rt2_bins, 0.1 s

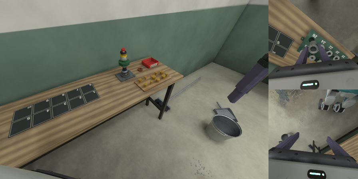R 400 -299 325, 0 0 -100, 0 100 0, 128. L 79 718 128, -1 11 -99, -100 -1 1, 43. Base. Camera 150 17 546, 70 15 -70, 21 -98 0

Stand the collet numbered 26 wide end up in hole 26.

0 128 128 128 128 128 128 0 129 126 121 128 128 128 189 128 128 128
